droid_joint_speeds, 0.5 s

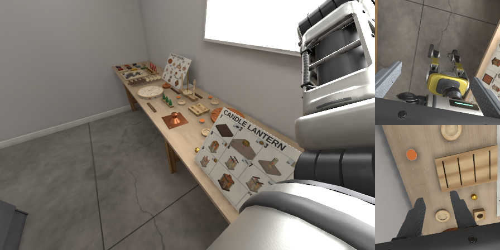R joints 130 44 91 74 54 72 68, 115 -708 1082, 0 0 -100, 0 100 0, 40. L joints 157 31 -107 83 146 -115 57, 307 152 1414, 0 0 -100, 0 -100 0, 110. Torso joints 489. Base. Head -35 40. Camera 111 -49 1371, 63 -44 -64, -57 -82 0

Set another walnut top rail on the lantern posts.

[0.00, 0.00, 0.00, 0.00, 0.00, 0.00, 0.00, 0.63, 0.00, 0.00, 0.00, 0.00, 0.00, 0.00, 0.00, 0.00, 0.000, 0.108, 0.000, 0.002, 0.00, 0.00]
